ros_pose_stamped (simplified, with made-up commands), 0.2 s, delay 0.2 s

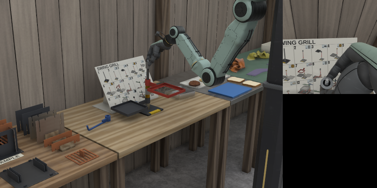R 714 -93 305, 27 39 -88, 82 -58 -1, 10, tips 20 34 148, 21 74 150, 8 54 76, -13 52 68. Base. Camera -634 1687 887, 58 -74 -33, -79 -62 0
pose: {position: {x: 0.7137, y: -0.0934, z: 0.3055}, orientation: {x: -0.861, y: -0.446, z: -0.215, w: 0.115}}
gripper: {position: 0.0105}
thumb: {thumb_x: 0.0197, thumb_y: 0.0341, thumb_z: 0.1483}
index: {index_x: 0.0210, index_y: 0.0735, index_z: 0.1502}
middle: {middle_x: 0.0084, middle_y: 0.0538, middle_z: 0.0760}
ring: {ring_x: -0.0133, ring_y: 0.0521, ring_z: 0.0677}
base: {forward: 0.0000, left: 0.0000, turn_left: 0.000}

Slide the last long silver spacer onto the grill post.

pose: {position: {x: 0.7131, y: -0.0936, z: 0.2440}, orientation: {x: -0.862, y: -0.445, z: -0.216, w: 0.115}}
gripper: {position: 0.0000}
thumb: {thumb_x: 0.0217, thumb_y: 0.0476, thumb_z: 0.1447}
index: {index_x: 0.0230, index_y: 0.0602, index_z: 0.1464}
middle: {middle_x: 0.0084, middle_y: 0.0533, middle_z: 0.0762}
ring: {ring_x: -0.0133, ring_y: 0.0522, ring_z: 0.0677}
base: {forward: -0.0001, left: 0.0000, turn_left: 0.000}
